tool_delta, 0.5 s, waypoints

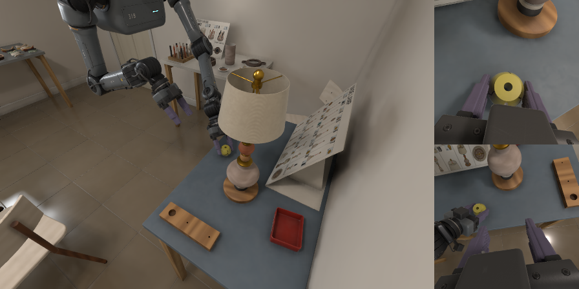R -131 437 627, 55 77 -33, -52 0 -86, 60. L 42 655 661, 29 70 -65, -91 0 -42, 53. Base. Camera 1428, 0 68 73, 100 0 0

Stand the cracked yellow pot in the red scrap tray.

R500500500 L491489415500500500492 B500500500
